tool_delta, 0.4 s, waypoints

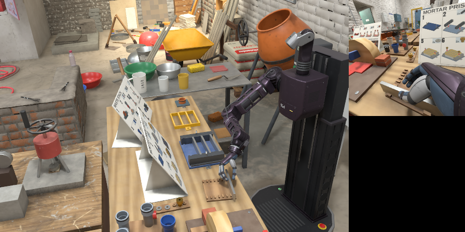R 192 968 1167, 13 69 -71, -98 0 -18, 17, tips 13 24 104, 17 54 105, 3 54 105, -10 55 102, -23 56 92. Base. Camera 1031, -3 48 88, 100 6 0

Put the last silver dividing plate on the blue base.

R482500516500500500501t500500500i501500500m500500500r500500500l500500500
